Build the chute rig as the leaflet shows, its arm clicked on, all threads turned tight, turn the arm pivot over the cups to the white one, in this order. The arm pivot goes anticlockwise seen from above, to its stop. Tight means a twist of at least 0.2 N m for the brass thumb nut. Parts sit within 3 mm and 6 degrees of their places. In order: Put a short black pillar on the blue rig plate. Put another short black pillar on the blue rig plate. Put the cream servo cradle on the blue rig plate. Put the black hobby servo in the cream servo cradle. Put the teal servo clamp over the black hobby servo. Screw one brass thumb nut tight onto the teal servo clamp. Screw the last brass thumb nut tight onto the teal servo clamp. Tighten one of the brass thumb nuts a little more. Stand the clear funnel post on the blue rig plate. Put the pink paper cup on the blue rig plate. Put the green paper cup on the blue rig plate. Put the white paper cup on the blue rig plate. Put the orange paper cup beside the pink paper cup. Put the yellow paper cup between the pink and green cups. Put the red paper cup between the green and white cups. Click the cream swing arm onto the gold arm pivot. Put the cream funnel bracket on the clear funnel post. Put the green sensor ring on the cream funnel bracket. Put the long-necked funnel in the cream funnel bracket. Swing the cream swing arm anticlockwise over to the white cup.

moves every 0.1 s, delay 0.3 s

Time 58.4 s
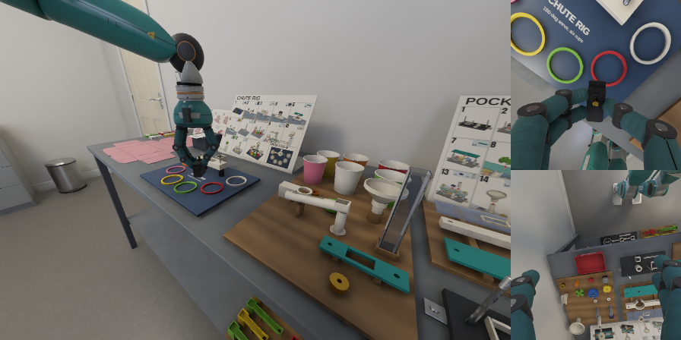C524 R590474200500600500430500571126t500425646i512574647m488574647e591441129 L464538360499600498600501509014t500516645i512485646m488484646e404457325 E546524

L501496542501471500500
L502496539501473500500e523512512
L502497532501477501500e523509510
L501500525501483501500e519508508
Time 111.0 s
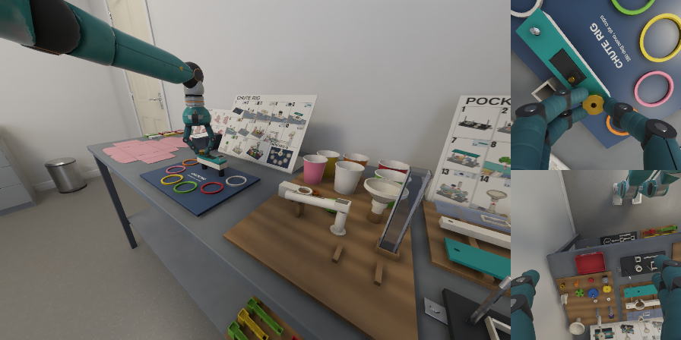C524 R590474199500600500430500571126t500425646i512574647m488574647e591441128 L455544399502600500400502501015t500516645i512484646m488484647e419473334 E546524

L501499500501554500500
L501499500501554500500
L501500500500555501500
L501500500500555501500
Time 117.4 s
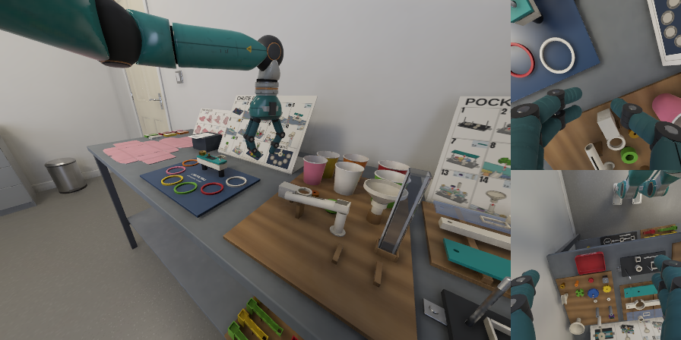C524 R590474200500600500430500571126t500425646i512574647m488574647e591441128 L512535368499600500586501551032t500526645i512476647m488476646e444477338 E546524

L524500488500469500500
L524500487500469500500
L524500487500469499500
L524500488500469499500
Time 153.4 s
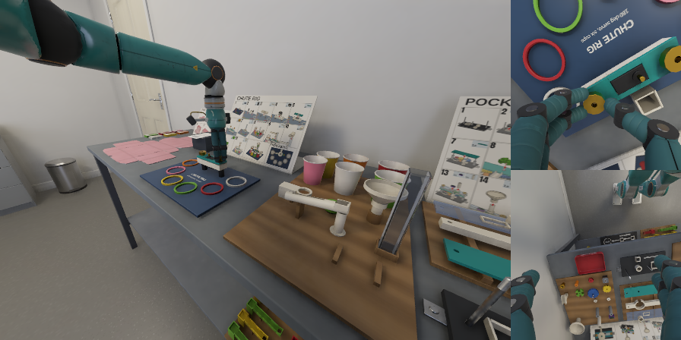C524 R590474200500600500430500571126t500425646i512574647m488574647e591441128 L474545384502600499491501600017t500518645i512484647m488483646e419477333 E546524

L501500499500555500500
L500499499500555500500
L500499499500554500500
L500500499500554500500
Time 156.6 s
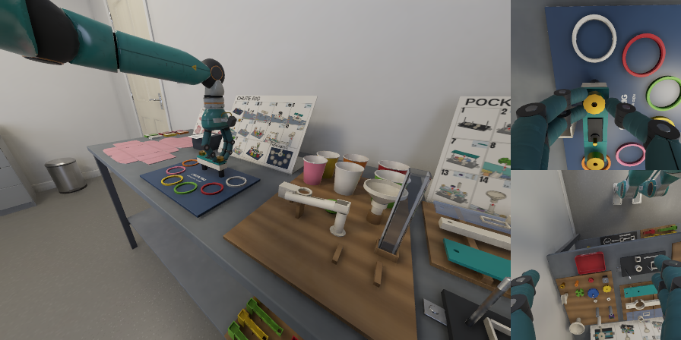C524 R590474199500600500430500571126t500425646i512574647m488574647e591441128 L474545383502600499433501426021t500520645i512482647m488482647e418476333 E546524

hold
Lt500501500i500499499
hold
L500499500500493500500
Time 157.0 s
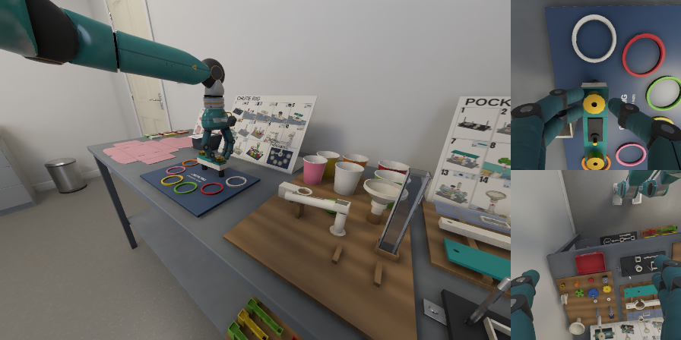C524 R590474200500600500430500571126t500425646i512574647m488574647e591441128 L474545383502600499433501426028t500523646i512477647m488478647e418476333 E546524

L500497499500479500500
L501496499500464500500
L501498500500452500500
L501499500500446500500
L501500500500444500500
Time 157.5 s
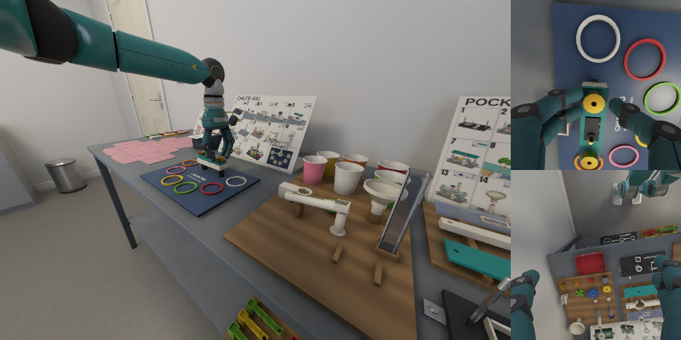C524 R590474200500600500430500571126t500425646i512574647m488574647e591441128 L474544383502600499450500413029t500524646i512478646m488478647e418476333 E546524

L501500500500444500500
L500500500500443500500
L500500500500443500500
L501500501500444500500
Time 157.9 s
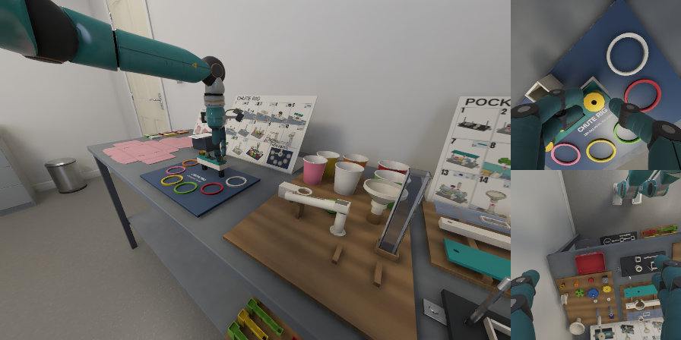C524 R590474200500600500430500571126t500425646i512574647m488574647e591441128 L474544383502600500530499404029t500524646i512478646m488478647e418476333 E546524

L501500501500444499500
L500500501500443499500
L499500501500443500500e501497501
L500500501499444500500
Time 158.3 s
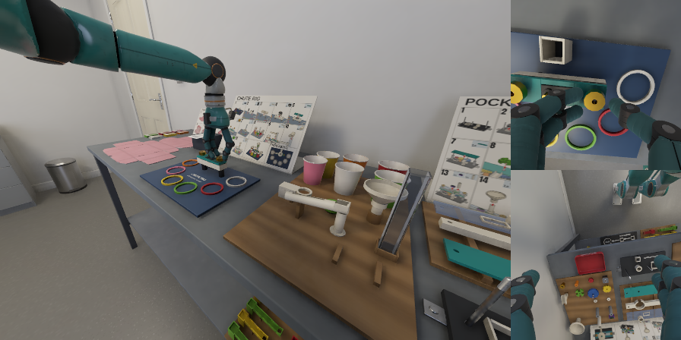C524 R590474200500600500430500571126t500425646i512574647m488574647e591441128 L474543383501600500592499460029t500524646i512478646m488478647e418477333 E546524

L500500501500444500500
L500500500500443500500
L499500500500443500500
L499499501500444500500
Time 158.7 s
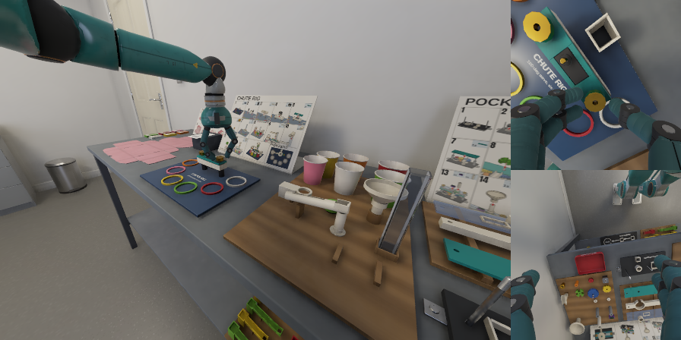C524 R590474200500600500430500571126t500425646i512574647m488574647e591441129 L474543384502600499590499544029t500524646i512478646m488478647e419476333 E546524

L499500501500444500500
L500501500500444500500
L500502500500449500500
L500503500500458499500
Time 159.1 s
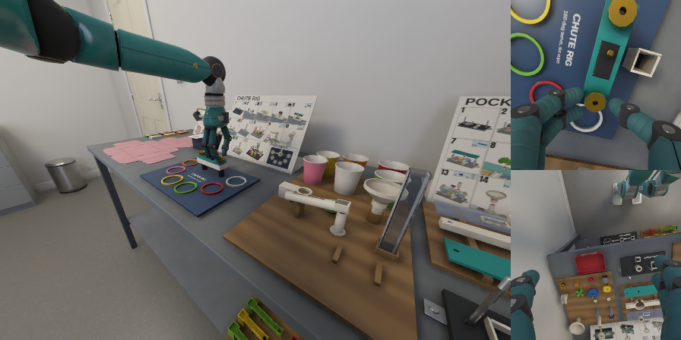C524 R590474200500600500430500571126t500425646i512574647m488574647e591441128 L474543384502600500525500597029t500524646i512478646m488478647e418476333 E546524

L499503500500471499500
L499501500500487500500
hold
hold
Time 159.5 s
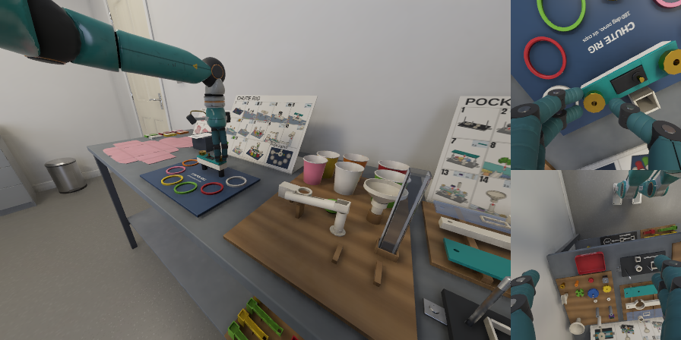C524 R590474200500600500430500571126t500425646i512574647m488574647e591441128 L474544384502600500456501590029t500524646i512478646m488478647e418476333 E546524

hold
hold
hold
L501501500
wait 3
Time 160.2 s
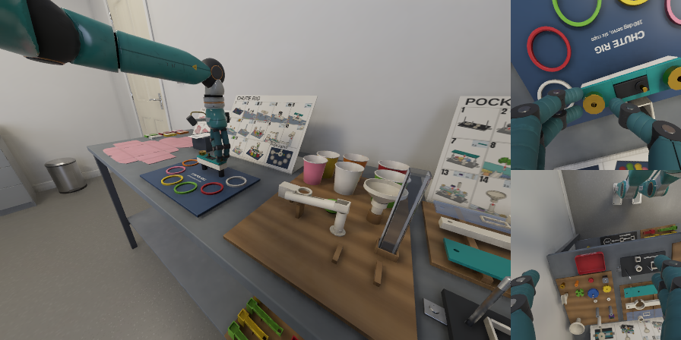C524 R590474200500600500430500571126t500425646i512574647m488574647e591441128 L474544384502600500451501587029t500524646i512478646m488478647e418477333 E546524

Lt500495500i500504500m500505500
hold
Lt500495500i500504500m500505500
Lt500495500i500504500m500505500
Lt500495500i500504500m500505500
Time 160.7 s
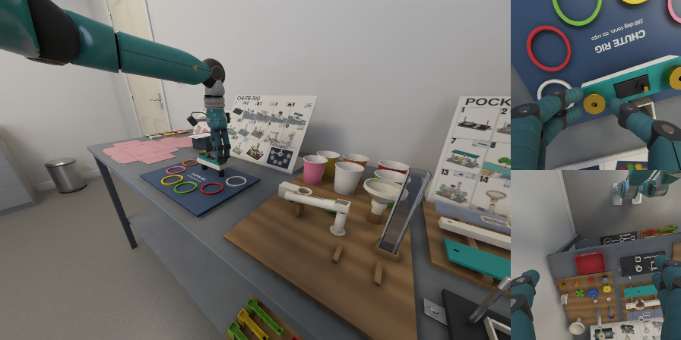C524 R590474200500600500430500571126t500425646i512574647m488574647e591441128 L474545384502600500451501587023t500520646i512480646m488481647e418477333 E546524

Lt500499500i500505500m500505500
Lt500493497i500504498m500505498
Lt500481491i500514495m500514494
Lt500470483i500522490m500522489
Lt500468481i500524489m500525488
Li500524489m500525488
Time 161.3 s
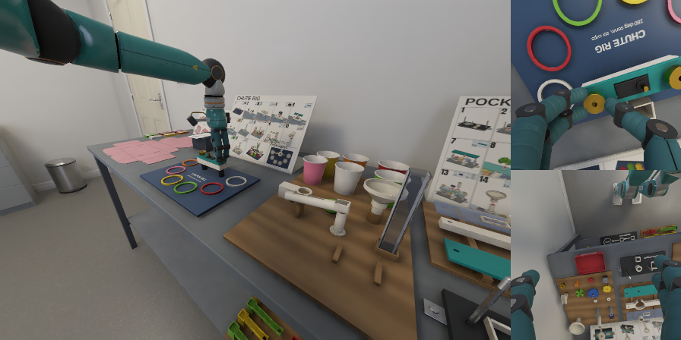C524 R590474200500600500430500571126t500425646i512574647m488574647e591441129 L474545384502600500451501587017t500518646i512483647m488485647e418477333 E546524

L500499499
L500499499500506500500
L500500499500516500500
L500500499500524500500
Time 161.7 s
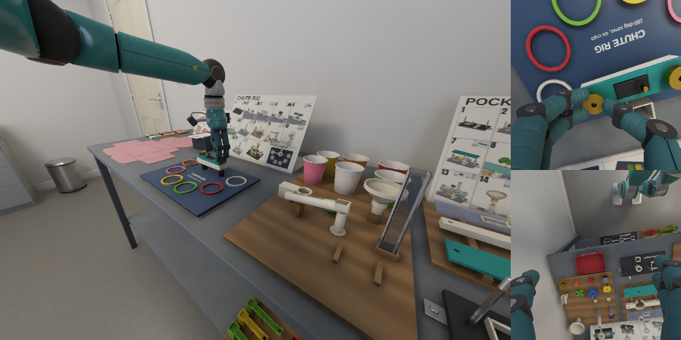C524 R590474200500600500430500571126t500425646i512574647m488574647e591441128 L474545384502600500451501587013t500515644i512484646m488486646e418477333 E546524

L500500499500526500500
L500500499500526500500
L500500499500527501500
L500500499500527501500
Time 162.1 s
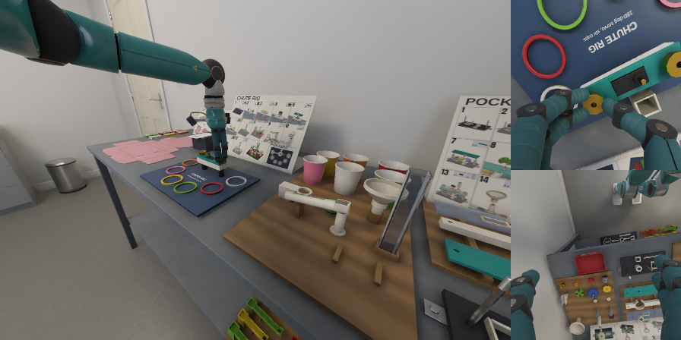C524 R590474199500600500430500571126t500425646i512574647m488574647e591441128 L474545384502600499475501597013t500515644i512485646m488486646e418477333 E546524

L500500499500526500500
L500500499500526500500
L500500499501527500500
L500500499501527500500
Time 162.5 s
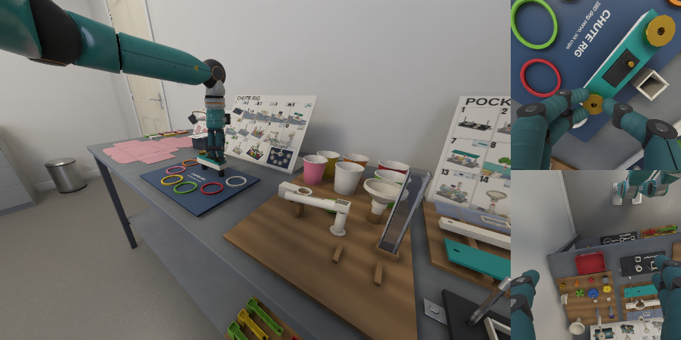C524 R590474200500600500430500571126t500425646i512574647m488574647e591441128 L474545384502600499515501599013t500515644i512485646m488486646e419477333 E546524

L500500499500526500500
L500500499500526500500
L500500499500527500500
L500500499501527500500
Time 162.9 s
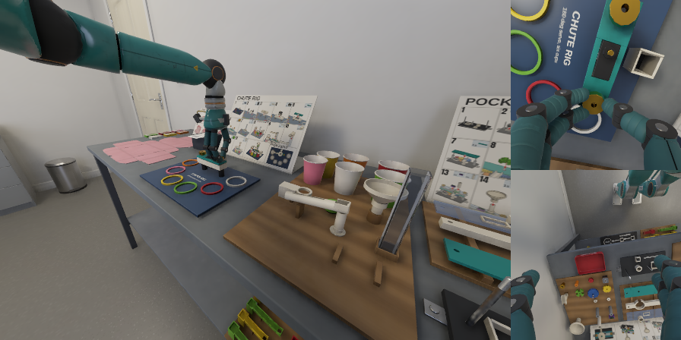C524 R590474199500600500430500571126t500425646i512574647m488574647e591441128 L474545384502600499552499586013t500515644i512485646m488486646e419477333 E546524

L500500499501526500500
L500500499500526500500
L500500499500526500500
L500500499500526500500
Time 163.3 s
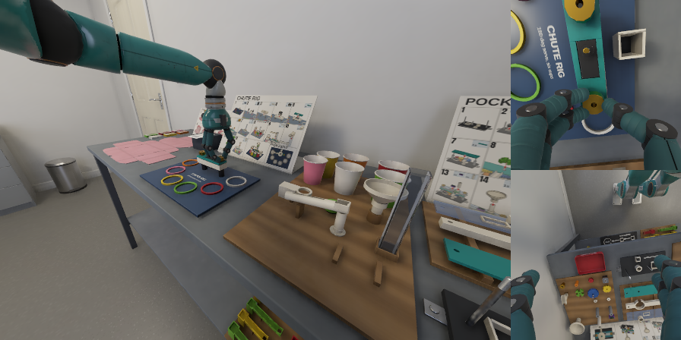C524 R590474200500600500430500571126t500425646i512574647m488574647e591441128 L475545384502600500581499559013t500515644i512485646m488486646e419477333 E546524

L499500499500527500500
L499500500500527500500
L499500500501526500500
L499500499501526500500
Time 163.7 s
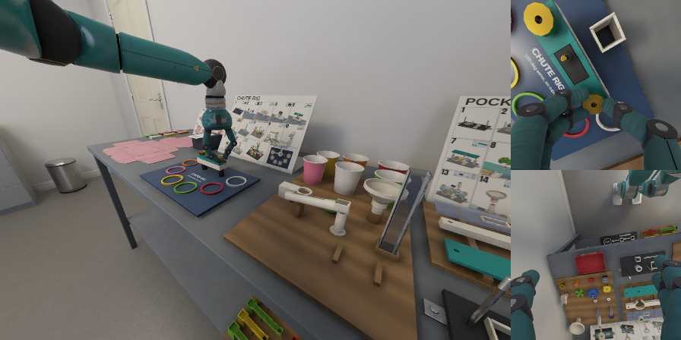C524 R590474200500600500430500571126t500425646i512574647m488574647e591441128 L475545383502600499597499523013t500515644i512485646m488486646e419477333 E546524

L499500500500526500500
L499500500500522500500
L500500500500515500500
L500500500500511500500
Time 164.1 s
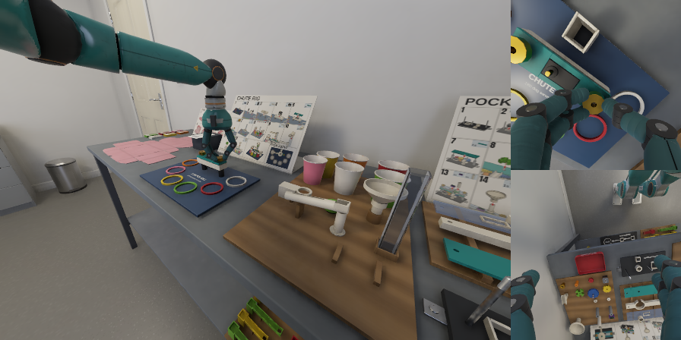C524 R590474200500600500430500571126t500425646i512574647m488574647e591441129 L474545383501600500598499483013t500515644i512485646m488486646e419477333 E546524

L500500500500510499500
L499500500500509499500t500470483i500524488
L500500500500509500500
L500500500500510500500
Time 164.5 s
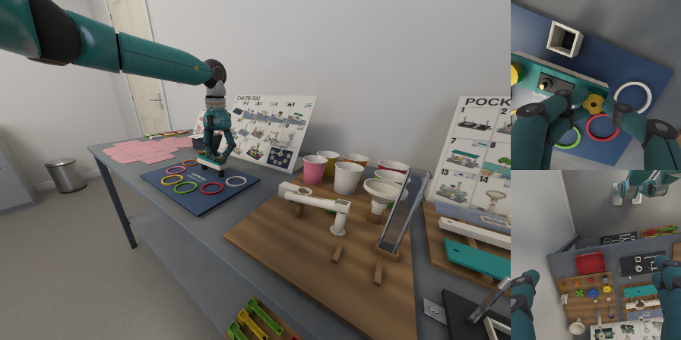C524 R590474200500600500430500571126t500425646i512574647m488574647e591441129 L474545383501600500592499462013t500515644i512484646m488486646e418477333 E546524

L500500500500498500500
hold
hold
hold
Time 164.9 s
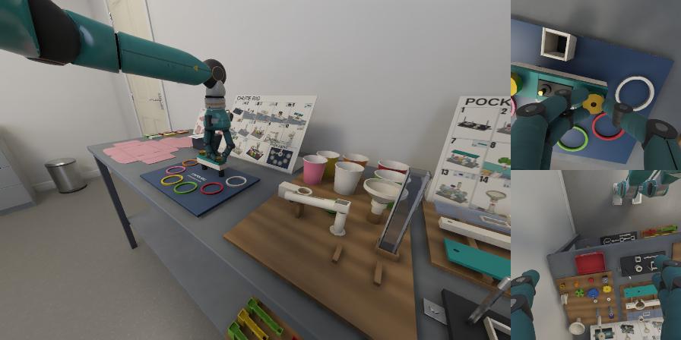C524 R590474200500600500430500571126t500425646i512574647m488574647e591441129 L474545383502600500588498452013t500515644i512484646m488487646e418477333 E546524

hold
L500499500t500478490i500518493m500517493
L500498500t500493497i500505498m500505498
Lt500501500i500499500m500499500
Lt500502500i500498500m500498500
Lt500503500i500497500m500497500
L500497500t500504500i500496500m500495500
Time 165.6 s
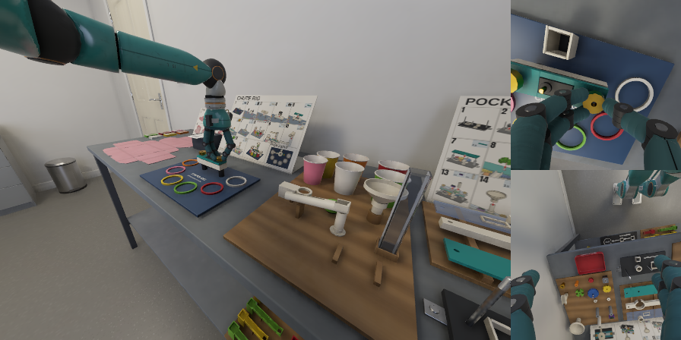C524 R590474200500600500430500571126t500425646i512574647m488574647e591441128 L474545383501600499590499456016t500517645i512483646m488485646e418477333 E546524

L500488500t500507500i500493500m500491500
L500479501500498500500i500495500
L497477503500491500500i500497500m500495500
L494481504500483500500m500499500
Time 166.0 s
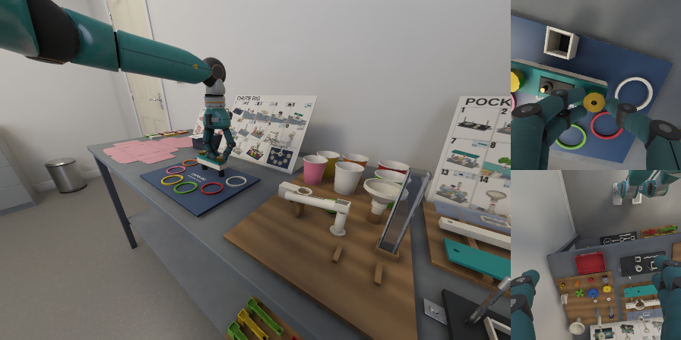C524 R590474200500600500430500571126t500425646i512574647m488574647e591441128 L474542383502600500590498456025t500521645i512479646m488480647e418475333 E546524

L492489506500476500500
L492497508500472500500
L491500508500471500500
L491500507500471500500
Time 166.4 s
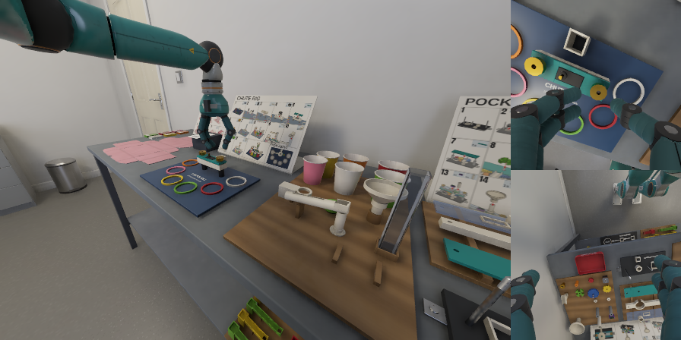C524 R590474200500600500430500571126t500425646i512574647m488574647e591441129 L472534385502600500598498479033t500525645i512476646m488476647e417472333 E546524

L490500508500471500500
L491500508500472500500
L491500508500472500500
L491500508500471500500
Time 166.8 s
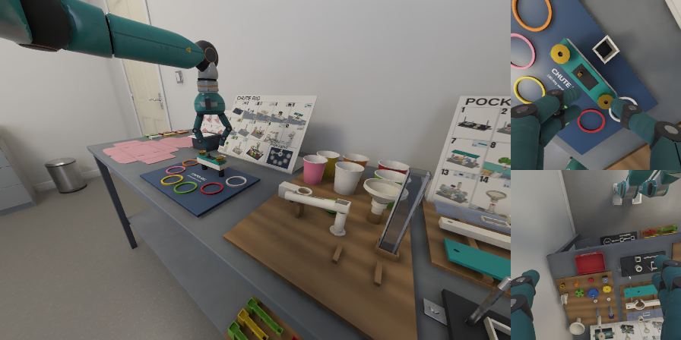C524 R590474199500600500430500571126t500425646i512574647m488574647e591441128 L468534388502600500597498523033t500525645i512476646m488476647e417472333 E546524

L491500507500471501500
L491500507500471501500
L491500508500471500500
L490500508500471500500
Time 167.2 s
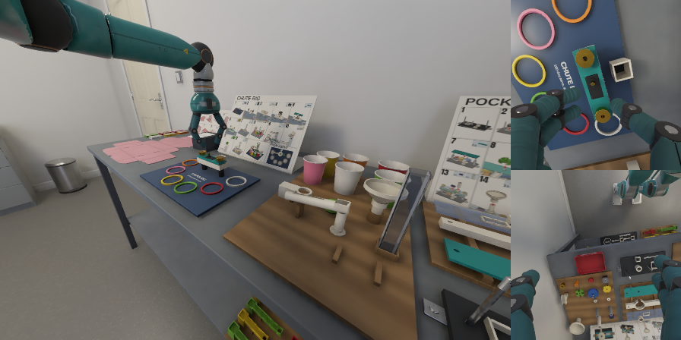C524 R590474200500600500430500571126t500425646i512574647m488574647e591441128 L464534392501600500578499563033t500525645i512476646m488476647e417472333 E546524

L491500508500471500500
L491501507501472500500
L491501507501472500500
L491502507500472499500
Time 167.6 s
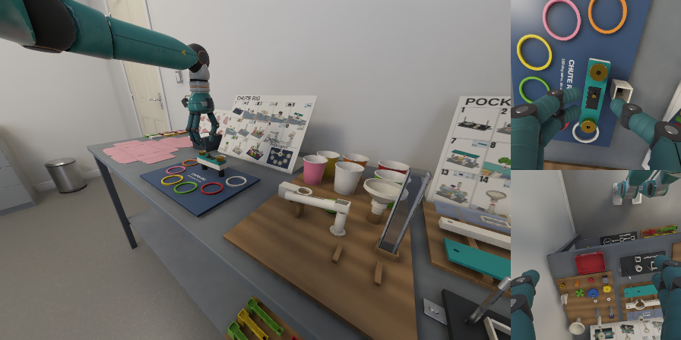C524 R590474200500600500430500571126t500425646i512574647m488574647e591441128 L460534395501600499543500590032t500525645i512476646m488476647e418472333 E546524

L492510506500476499500
L494520505500482500500
L497524503500491500500
L499522501
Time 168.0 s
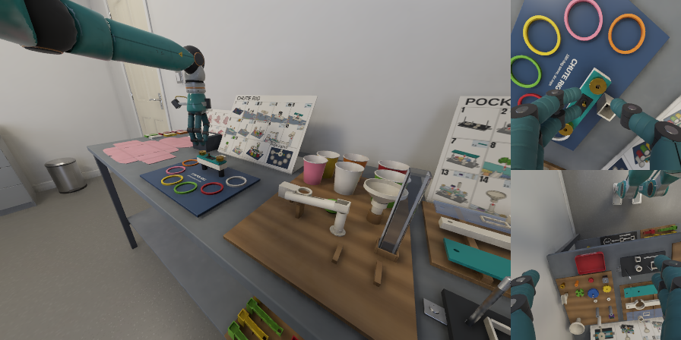C524 R590474199500600500430500571126t500425646i512574647m488574647e591441128 L456536398502600500503500600033t500525645i512476646m488476647e418473333 E546524

L500513500
hold
hold
Lt500497500i500504500m500504500
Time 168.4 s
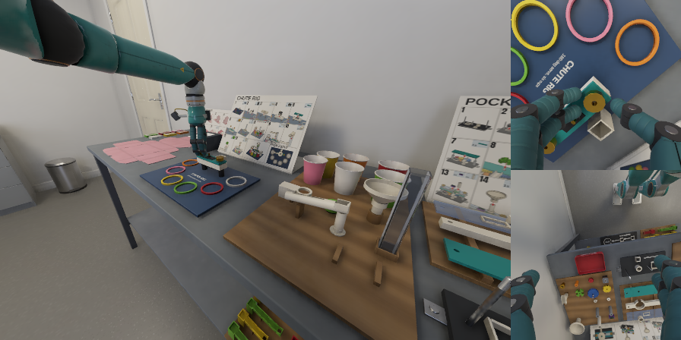C524 R590474200500600500430500571126t500425646i512574647m488574647e591441128 L456545399502600500495501600033t500525645i512476646m488476647e419478333 E546524

Lt500496500i500505500m500505500
Lm500505500
L500500500500499500500t500496500i500505500m500505500
Lt500496500i500505500m500505500
Li500505500m500505500
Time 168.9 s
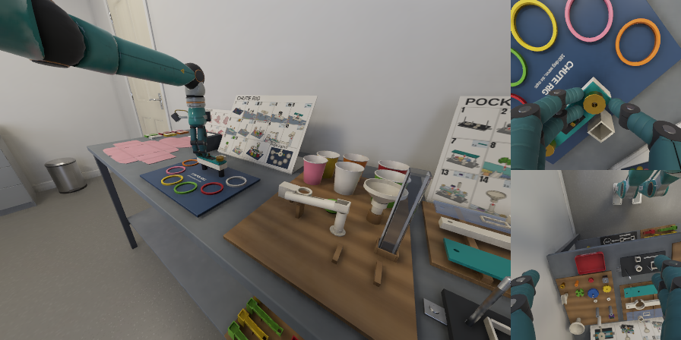C524 R590474200500600500430500571126t500425646i512574647m488574647e591441128 L456545399502600500495500600025t500522645i512480646m488480647e419477333 E546524

Lt500496500i500505500m500502500
Lt500495498i500504498m500505498
Lt500483492i500513494m500514494
Lt500472485i500522489m500523489
Lt500470483i500524488m500525488
Li500524489
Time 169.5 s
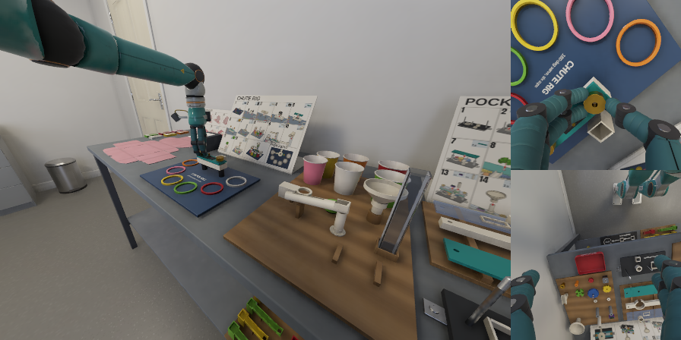C524 R590474200500600500430500571126t500425646i512574647m488574647e591441129 L456545399502600500494500600017t500518645i512484646m488484646e419478333 E546524

L500499500500502500500
L500499500500512500500
L500499500501522500500
L500499500501525500500
